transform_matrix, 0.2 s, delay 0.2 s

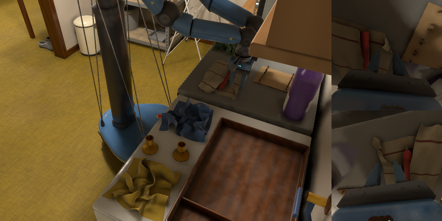R 597 -93 886, 0 0 -100, -100 1 0, 36. L 598 25 887, 0 0 -100, 100 -1 0, 36. Base. Camera 757 -1108 1610, -33 66 -67, 89 45 0
right matrix: -0.009 -1.000 -0.004 0.597 -1.000 0.009 0.000 -0.093 0.000 0.004 -1.000 0.886; gripper: 0.036
left matrix: 0.012 1.000 -0.004 0.598 1.000 -0.012 0.000 0.025 0.000 -0.004 -1.000 0.887; gripper: 0.036
base: 0.000 0.000 0.000

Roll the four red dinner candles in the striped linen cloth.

right matrix: -0.010 -1.000 -0.004 0.598 -1.000 0.010 0.000 -0.093 0.000 0.004 -1.000 0.879; gripper: 0.033
left matrix: 0.011 1.000 -0.004 0.600 1.000 -0.011 0.000 0.024 0.000 -0.004 -1.000 0.880; gripper: 0.033
